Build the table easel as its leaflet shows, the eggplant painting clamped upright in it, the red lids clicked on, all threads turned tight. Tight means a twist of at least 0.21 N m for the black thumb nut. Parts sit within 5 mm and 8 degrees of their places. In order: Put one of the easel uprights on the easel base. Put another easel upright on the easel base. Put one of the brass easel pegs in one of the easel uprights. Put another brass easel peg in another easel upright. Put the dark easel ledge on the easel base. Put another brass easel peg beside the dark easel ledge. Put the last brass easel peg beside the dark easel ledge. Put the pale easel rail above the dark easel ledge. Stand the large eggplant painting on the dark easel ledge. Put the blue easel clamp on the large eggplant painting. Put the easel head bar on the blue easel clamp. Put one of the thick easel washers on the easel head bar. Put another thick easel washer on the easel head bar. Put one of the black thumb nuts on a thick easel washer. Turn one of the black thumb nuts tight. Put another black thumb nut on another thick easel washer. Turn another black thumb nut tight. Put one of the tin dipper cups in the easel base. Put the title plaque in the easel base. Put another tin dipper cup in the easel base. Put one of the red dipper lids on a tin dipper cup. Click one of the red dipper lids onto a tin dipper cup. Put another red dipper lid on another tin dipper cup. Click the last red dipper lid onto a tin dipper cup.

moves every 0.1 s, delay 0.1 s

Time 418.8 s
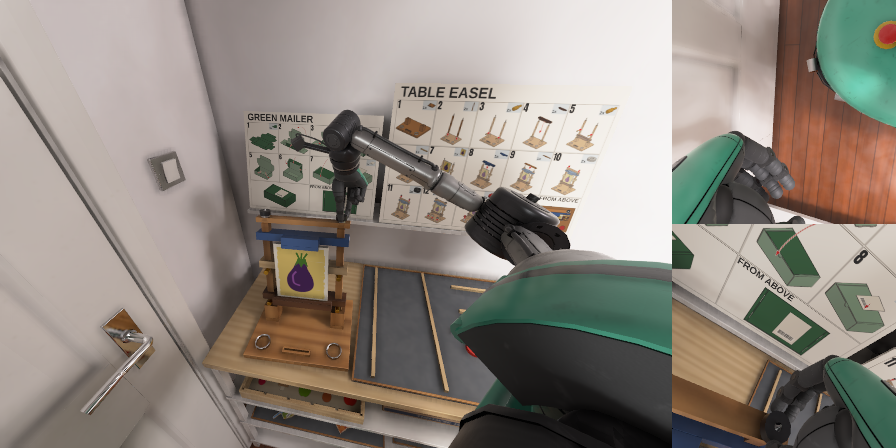C532 R504573377495597475529525592022t513528624i524565626m506564625r490543556l478542551e571548328 L428742172527571435551433446025t515473624i521433626m504434625r488432622l473430609e449611180 E464531

Rt499500500i501500500m500501500
Rt500499500i500501500
Rt500499500i500502500m500502500
Rt501498500i500503500m500502500
R500500500t501498500i500504500m500503500
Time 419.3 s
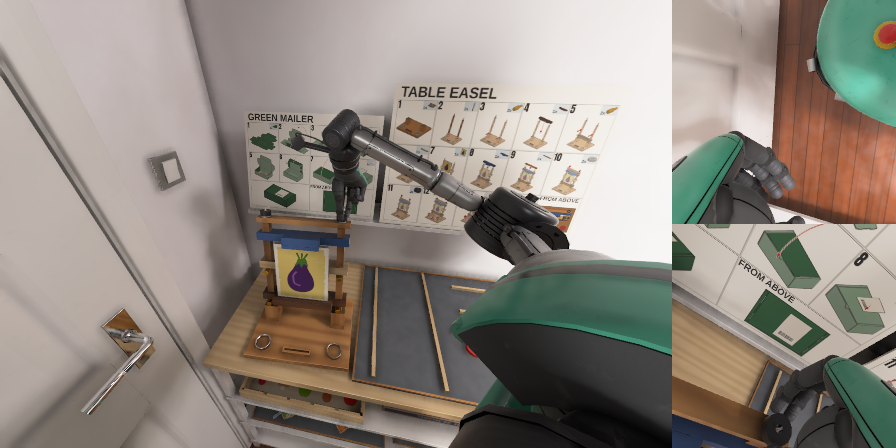C532 R504572377495597475529525592027t512525625i524567626m506567625r490543556l478542551e571548328 L428742172527571435551432446025t515473624i521433626m504434625r488432622l473430609e450611180 E464531

hold
Rt501499500r500498503l500499503
Rt502500500r500499503
R500500500500497500500r500498506l501498506
R500500500500480504500i499499500r500500504
